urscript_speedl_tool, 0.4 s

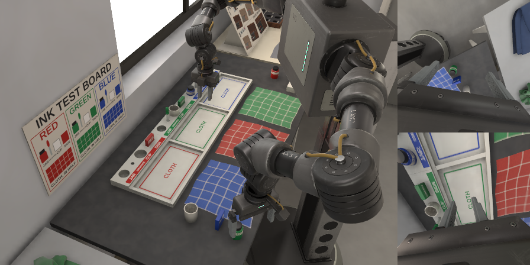R 29 941 1348, 0 100 0, 91 0 -42, 36. L 146 853 615, 0 100 0, -91 0 -43, 110. Base. Camera 1075, 0 65 76, 100 0 0

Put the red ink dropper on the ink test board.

speedl(in_tool([0.183, 0.091, 0.003, 0.00, 0.00, -0.01]), a=5) # right
rq_move(164) # right
speedl(in_tool([0.000, 0.000, 0.000, 0.00, 0.00, 0.00]), a=5) # left
rq_move(0) # left
set_base([0.000, 0.000, 0.000])
